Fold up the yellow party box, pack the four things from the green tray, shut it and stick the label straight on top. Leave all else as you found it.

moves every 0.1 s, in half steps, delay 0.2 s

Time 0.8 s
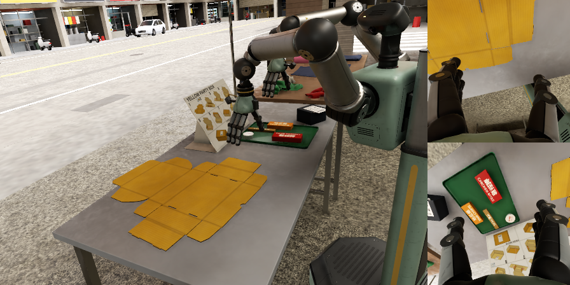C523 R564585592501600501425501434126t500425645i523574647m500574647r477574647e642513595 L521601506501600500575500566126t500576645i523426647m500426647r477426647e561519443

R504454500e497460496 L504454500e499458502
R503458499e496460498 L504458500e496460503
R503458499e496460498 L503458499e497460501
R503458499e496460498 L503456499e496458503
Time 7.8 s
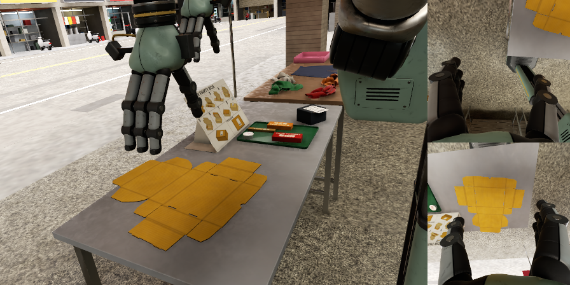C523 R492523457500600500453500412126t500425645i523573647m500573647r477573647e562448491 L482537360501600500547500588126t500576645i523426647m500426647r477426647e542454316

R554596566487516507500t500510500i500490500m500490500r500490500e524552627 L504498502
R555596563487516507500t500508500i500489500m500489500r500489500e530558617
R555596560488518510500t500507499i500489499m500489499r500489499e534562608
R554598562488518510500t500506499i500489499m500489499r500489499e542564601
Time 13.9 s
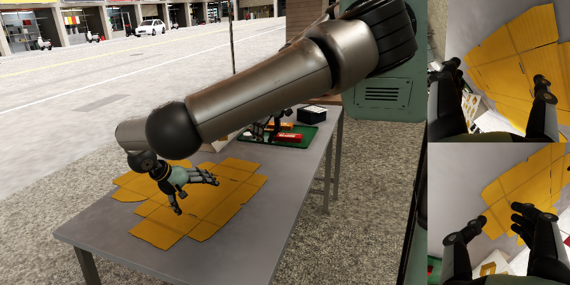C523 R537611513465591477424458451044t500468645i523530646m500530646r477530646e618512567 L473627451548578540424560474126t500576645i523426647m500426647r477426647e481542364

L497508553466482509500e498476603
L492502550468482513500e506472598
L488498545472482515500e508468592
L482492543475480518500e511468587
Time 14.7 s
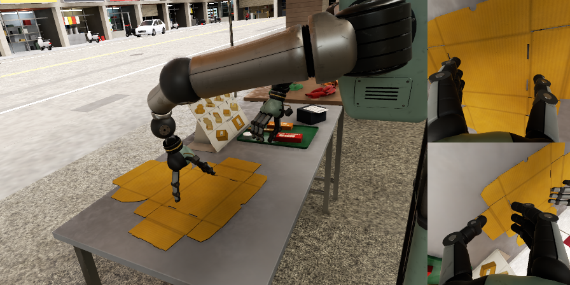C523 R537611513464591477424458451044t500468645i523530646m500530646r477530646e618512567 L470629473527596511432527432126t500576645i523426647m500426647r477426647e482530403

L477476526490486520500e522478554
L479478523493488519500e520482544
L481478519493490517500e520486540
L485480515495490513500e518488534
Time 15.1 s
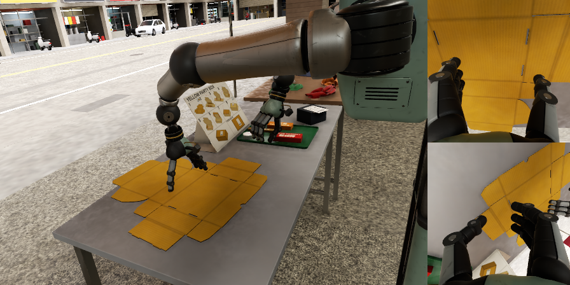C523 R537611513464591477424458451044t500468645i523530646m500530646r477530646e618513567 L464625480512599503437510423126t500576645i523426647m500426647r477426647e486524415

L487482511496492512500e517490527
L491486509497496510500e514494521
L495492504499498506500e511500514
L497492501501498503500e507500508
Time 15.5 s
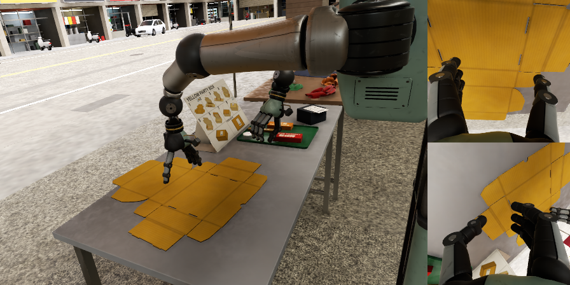C523 R537611513465591477424458451044t500468645i523530646m500530646r477530646e618512567 L460622483502600500442501419126t500576645i523426647m500426647r477426647e490520422

Le505500507
hold
hold
hold
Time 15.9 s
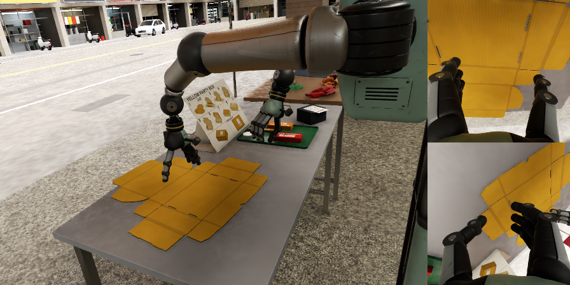C523 R537611513465591477424458451044t500468645i523530646m500530646r477530646e618513567 L459621484500600500443500418126t500576645i523426647m500426647r477426647e490519423

hold
hold
L504496493
hold
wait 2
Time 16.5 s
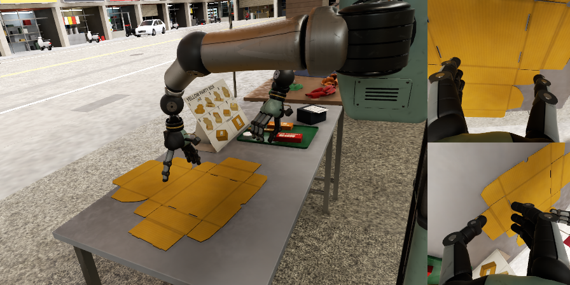C523 R537611513464591477424458451044t500468645i523530646m500530646r477530646e618513567 L460621484500600500443500418126t500576645i523426647m500426647r477426647e490519422

L502532501
L500568504
L498590508
L497592510
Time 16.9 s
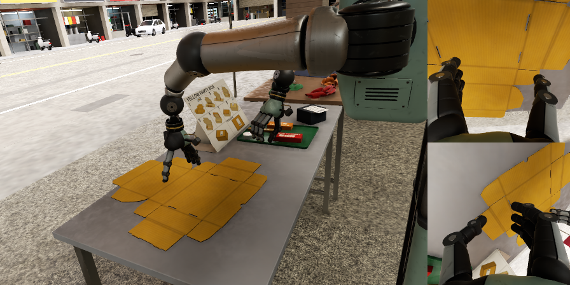C523 R537611513464591477424458451044t500468645i523530646m500530646r477530646e618513567 L460623484500600500443500418126t500576645i523426647m500426647r477426647e491521423

L499578506501498503500
L500554504e566568539
L501538503504500502500e544546520
L504528500e518524505
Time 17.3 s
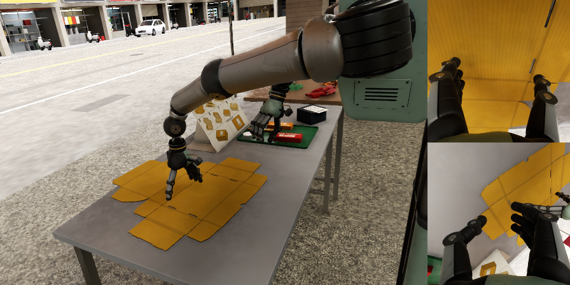C523 R537611514465591477424458451044t500468645i523530646m500530646r477530646e618513567 L459643486501600499444500417126t500576645i523426647m500426647r477426647e503538434

L503516495e504510497
L504512493e503508499
Le505508503
Li500502501
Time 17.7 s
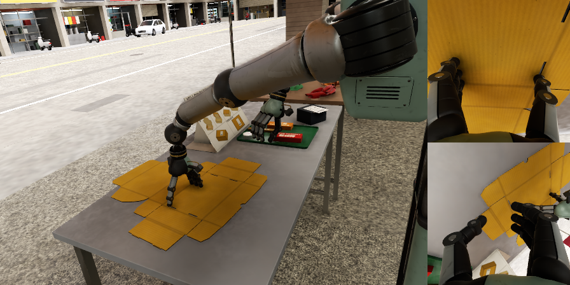C523 R537611513464591477424458451044t500468645i523530646m500530646r477530646e618512567 L459649487501600501443502418126t500576645i523425646m500425646r477426646e508543436

B499500500
B493499500
L506510492m500502500 B481498501
Lm500502501 B468496502
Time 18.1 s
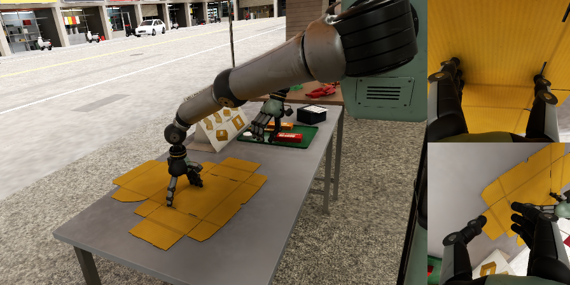C523 R537611513464591477424458451044t500468645i523530646m500530646r477530646e618512567 L459649487501600502443502418126t500576645i523425646m500425646r477425646e508543436

Li500503502r500501501 B455494502
Lt500499501i500504502 B446493502
Lr500502501 B440493503
Lt500498501 B438492504
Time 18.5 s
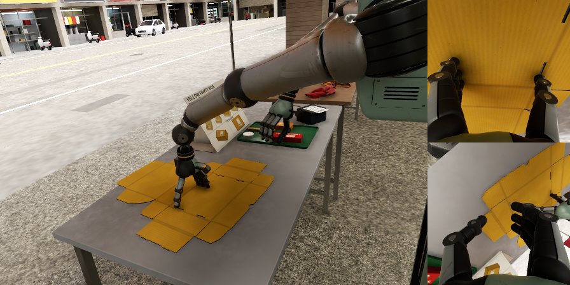C523 R548611509465591477424458451044t500468645i523530646m500530646r477530646e630512563 L468649483501600502444502417126t500576645i523424646m500425646r477425646e519542431

Li500504501m500502501 B439492503
B444493503
Li500504501 B451494502
Li500504502 B461495502
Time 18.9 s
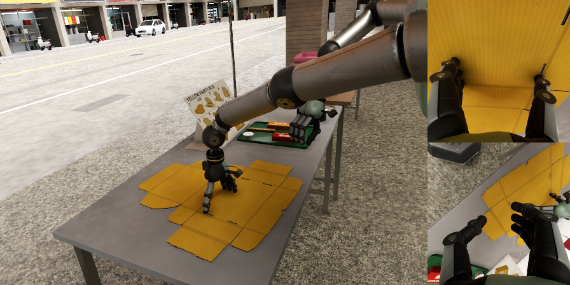C523 R573611499465591477425458450044t500468645i523530646m500530646r477530646e653512554 L494649472500600502445502416126t500577645i523425646m500426647r477426647e544543421

Li500504502 B472497501
Lt500498501 B486499501
Li500505502r500501500
hold
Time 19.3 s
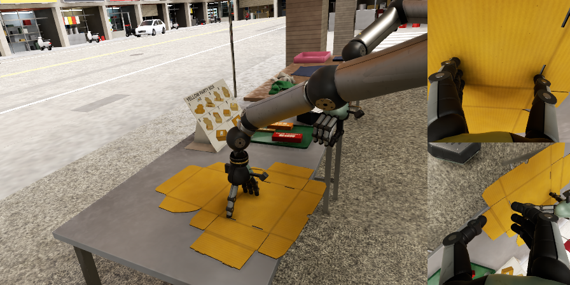C523 R590611492465591477425458449044t500468645i523530646m500530646r477530646e669512548 L511649465500600502446502416126t500576645i523425646m500426647r477426647e561544414

Lr500502500
Lt500497500
Lm500503501
hold
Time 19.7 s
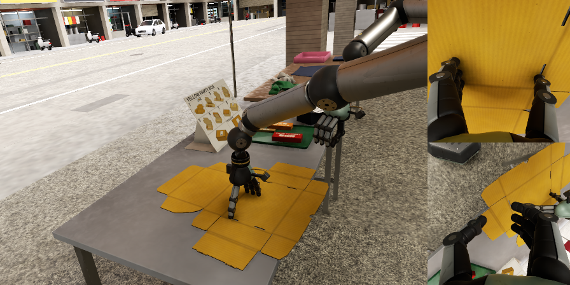C523 R589611492465591477425458449044t500468645i523530646m500530646r477530646e669512548 L512649465501600502445502416126t500576645i523425646m500425647r477426646e562543414

Lt500497501i500506502
hold
hold
R502502492 L502498496500500500500t500497502
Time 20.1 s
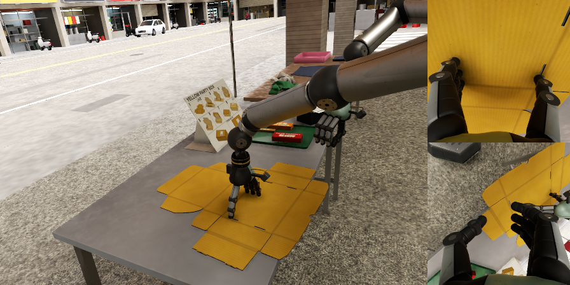C523 R590611492465591477425458449044t500468645i523530646m500530646r477530646e670512548 L512649464501600502445502416126t500576644i523425646m500426646r477426646e562543414

R512516468497508505500e506524501 L502502496i500507502
R522530440494514511500e510542498 L505508491r500500501
R531538419495518513500e501554498 L522512475497494501500t500496502i500503501m500501500r500499500
R532542413494520515500e491556495 L539514459497490501500m500499500
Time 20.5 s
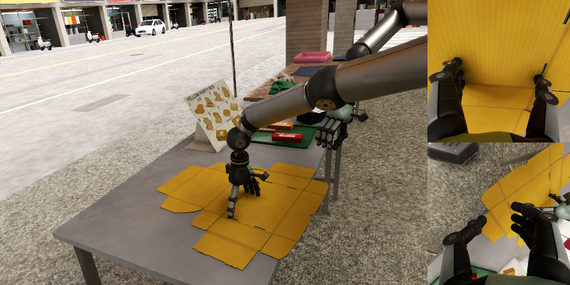C523 R591614488462589477424455453044t500468645i523530646m500530646r477530646e670514548 L511649465502600502445503416126t500576644i523428647m500427647r477427647e561543414

R533546407494522515500e488570494 L550514456498490499500i500503502
R532544408494522515500e487582486 L552514457498490499500
R530540421494518512500e492586480 L547514461498490499500m500501500
R529538432494516512500e496594473 L544514467500492500500t500498501
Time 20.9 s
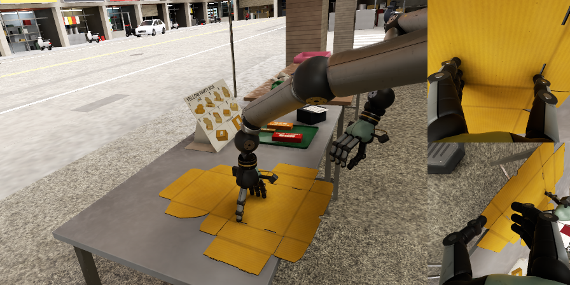C523 R597623469449584480423445467044t500468645i523530646m500530646r477530646e668527547 L518648460501600502451503413126t500575645i523427647m500426647r477426646e551536405

R522542440496514512500e496606464 L543516468500492500500e480512460
R505562446497512510500e494612452 L545516465498492499500
R484578458498510508500 L543516464499492497500i500504501
R468580474499506506500 L529516475
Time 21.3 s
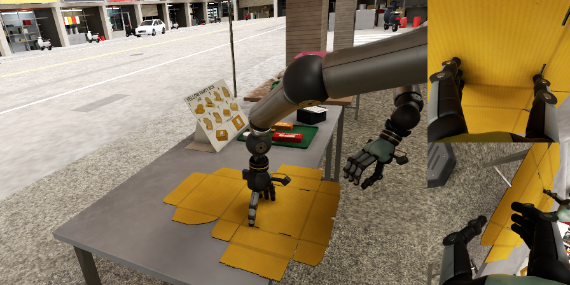C523 R602632455441579483424439478044t500468645i523530646m500530646r477530646e666548541 L526648454500600503457503410126t500575645i523426647m500426646r477426646e544534394

R465566489 Lt500498501
R479536498 Lt500498501
Li500503502m500502501
Lt500498501
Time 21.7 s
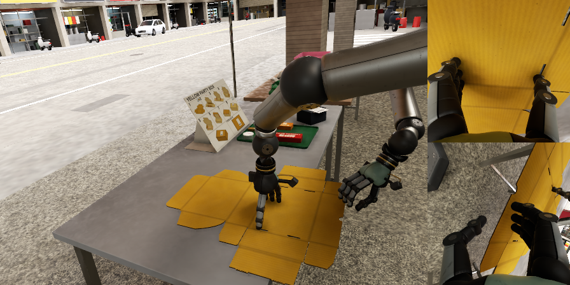C523 R596647451437577485426436481044t500468645i523530646m500530646r477530646e661563532 L529648451501600502459502409126t500575645i523426646m500426646r477426646e542533390

hold
Lr500501501
hold
R499500497
hold
R499500497 Li500502501
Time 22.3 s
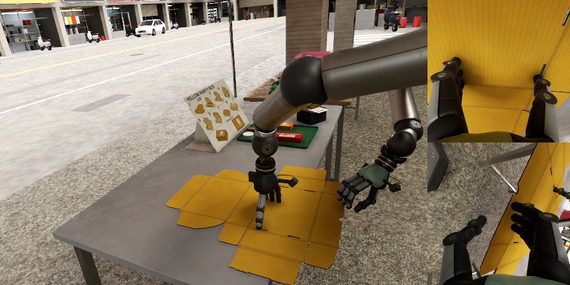C523 R596648451438577485426436481044t500468645i523530646m500530646r477530646e661563532 L529648451501600503459503409126t500576645i523427647m500426647r477426647e542533390

Li500502500
Lr500501500
Lt500499501
R487500502 L507514490
R468504510500498500500 L507512490m500501501
R456502515e475478509 Li500501501
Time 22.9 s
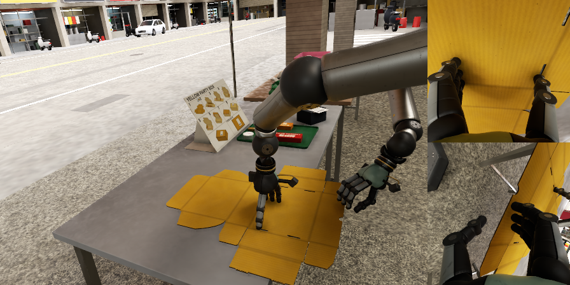C523 R595648451438577485426436481044t500468645i523530646m500530646r477530646e660563532 L529648451501600502459503409126t500576645i523427646m500426647r477426647e542533390

R455496517500496500500e474474511
R465474511t500502500i500499500m500499500r500499500
R476452508t500506499i500497500m500497500r500497500 Lt500499499
R478438509t500515497i500493499m500493499r500493499
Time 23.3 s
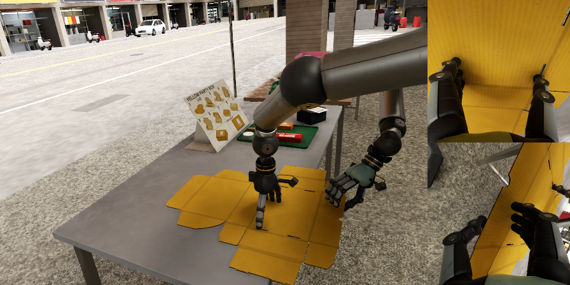C523 R587648454438577483426436480045t500468645i523530646m500530646r477530646e656560533 L529648451501600502459502409126t500575646i523427647m500426647r477426647e542533390

R471438512t500524493i500489498m500489498r500489498
R462444516t500526491i500489497m500489497r500489497e485458519 Lm500502500
R454452519500498500500t500525490i500490497m500490497r500490497 Lr500499500
R451464517500488500500t500492503i500506502m500506502r500506502 Lt500499501
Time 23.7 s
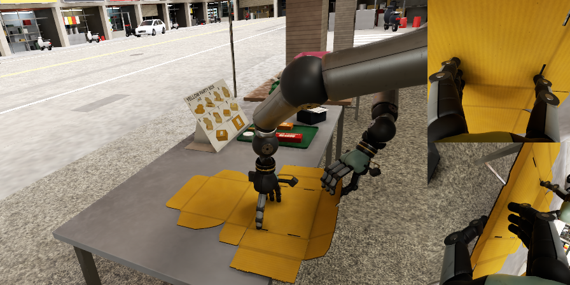C523 R583636457438577483426436480029t500476643i523523645m500523645r477523645e657553537 L529647451501600503460503409126t500575644i523426646m500426647r477426647e541533389

R449474516499474502500t500489505i500506503m500506503r500506503
R452484514499468502500t500488505i500504502
R459492515500466500500i500501501m500502501r500502501 Lr500501500
R464500513502464501500
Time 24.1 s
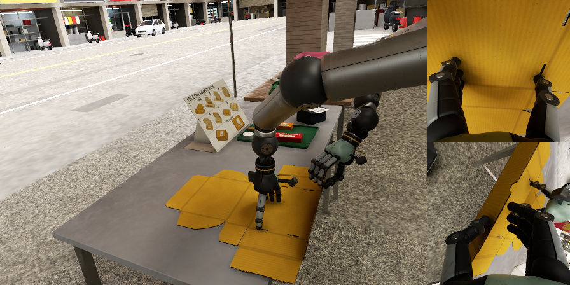C523 R573630460441577475429436471034t500472645i523525646m500523646r477523646e653545540 L529648451501600503460503409126t500576644i523426647m500427647r477425647e541533389

R464506513502464501500t500502500i500499500e470476500
R465510511502464501500t500504500 Lt500498501m500500501
R465514511499466502500t500505500 Li500503501
R474510507499476502500t500506499
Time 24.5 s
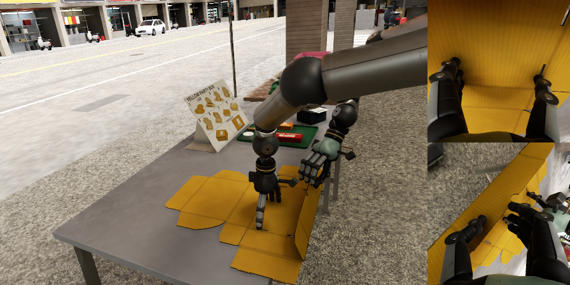C523 R567631463449577461438436454038t500468646i523525647m500524647r477524647e649540541 L529648451500600503460503408126t500576644i523425646m500426646r477425646e541534389

R487504504t500506499 Lm500501500r500502501
hold
R496500498501498503500t500504499
hold
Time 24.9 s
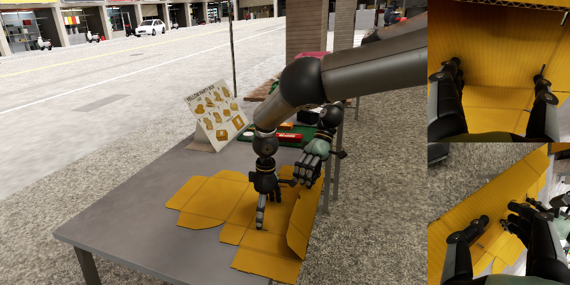C523 R563633464455577454445436446033t500473646i523525647m500524647r477524647e644538540 L529648451501600503460503408126t500576645i523425646m500426647r477425646e541533389

Rt500502499
hold
Lt500498502
Rt500499500 Li500504502
Lr500502501
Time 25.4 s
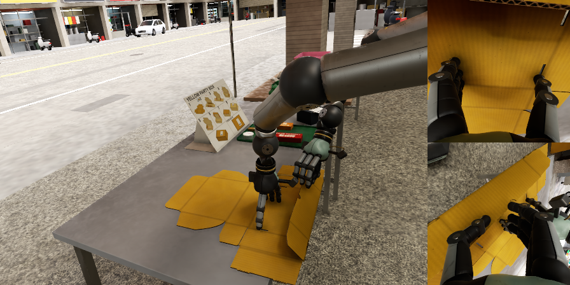C523 R563633464455577454446436446030t500476644i523525647m500524647r477524647e644538540 L529648451500600503460503408126t500576645i523425646m500426647r477426646e541533389

Rt500498500 Li500504501
Lm500499500
Rt500498501 Lr500502500
Rt500497501 Lt500499500
hold
Li500503502
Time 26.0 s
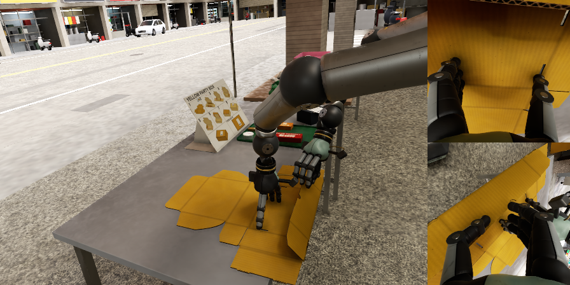C523 R563633464455577454446436446031t500476644i523525647m500524647r477524647e644538540 L530648451500600502460502408126t500575646i523426646m500426647r477426647e542533390

Rt500497501
hold
Rt500496501 L506512492t500499500
Lr500501501
hold
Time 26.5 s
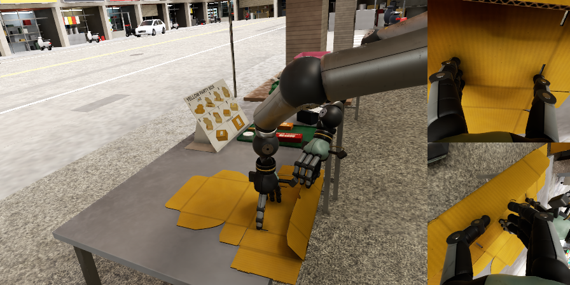C523 R563632464455577454446436446032t500475645i523525647m500524647r477524647e644538540 L529648451500600502460502409126t500576645i523426647m500426647r477427646e541533390

Rt500496501 Lm500501500
Li500504502
Rt500496501
hold
Li500504501
Rt500495501
Lt500498501i500504501
hold
Lr500500501
Lr500500501
Lr500501500
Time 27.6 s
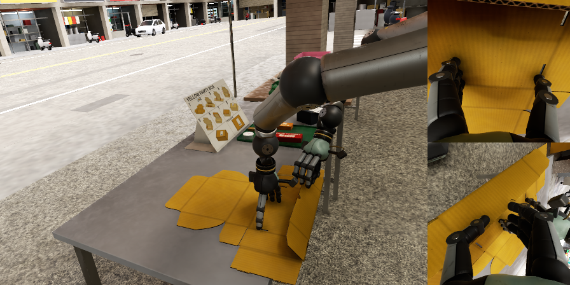C523 R563632464455576454446436446032t500474645i523525647m500524647r477524647e644538540 L530648451501600503460503409126t500576645i523426647m500426646r477427647e541533390

Li500505501r500500499
hold
hold
Lt500497501
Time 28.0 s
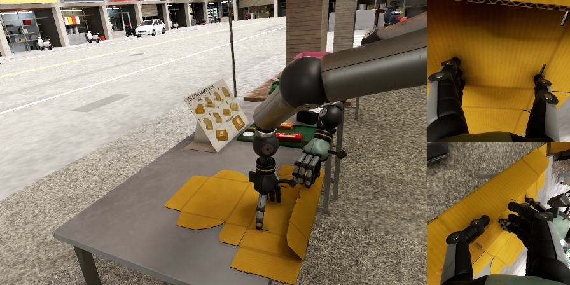C523 R563632464455576454446436446032t500474645i523525647m500524647r477524647e644538540 L530648451501600503460503409126t500576645i523426646m500426646r477426647e541533389

hold
Li500504502
hold
Li500505503
Lt500497502
hold
Lm500501501
Lr500500501
Rt500495502
R506492497502510501500
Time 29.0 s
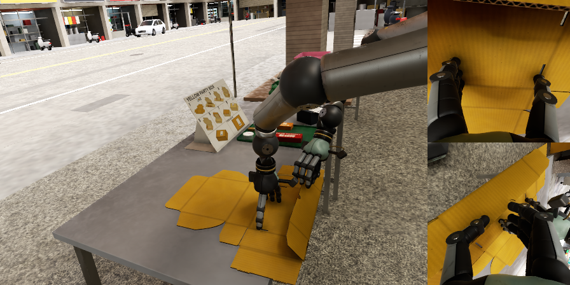C523 R563632464455576454446436446033t500474645i523525647m500524647r477524647e644538540 L530648451501600502460502409126t500576645i523426647m500426646r477426646e541533390

R517476493502524501500 Lr500501500
R525460495501526498500
R525450504504520497500t500498500
R524452515507500495500t500500499
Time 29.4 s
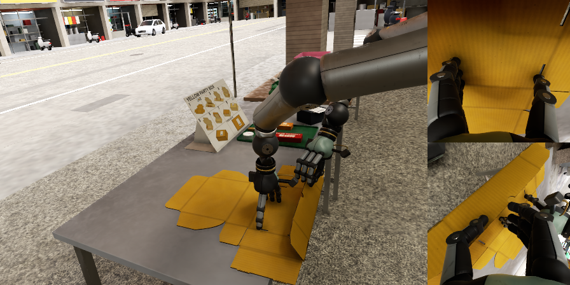C523 R565629464450577460440436452036t500471646i523525647m500524647r477524647e647538541 L530648451501600502460502409126t500576645i523426647m500426647r477426647e541533390

R525464522509478491500t500503499i500499500m500499500r500499500e505454512
R521470533508468488500t500504499e503452511
R517474545507464490500t500511497i500495499m500496499r500496499e503452508 Lm500501500
R501486564503466495500t500504499i500497500m500498500r500498500e508468506 Li500505501
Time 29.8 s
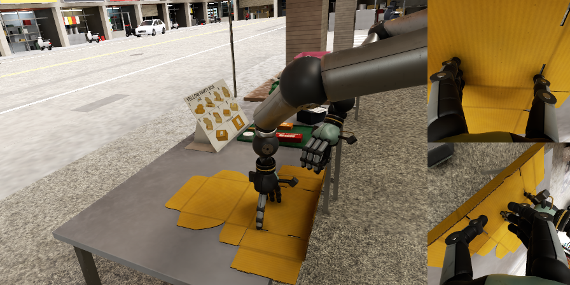C523 R571620468456581462440441446036t500471646i523524647m500524647r477524647e651531544 L530648451501600502460502409126t500576645i523426647m500426647r477426647e541533390

R481500580498470499500t500504499e501480503 Lt500498501
R466510591495474502500t500510497i500495499m500495499r500495499e489492499
R458512593494476503500t500501500i500499500m500499500r500499500
R453520591494478503500t500499501i500501500m500501500r500501500 Lt500497501
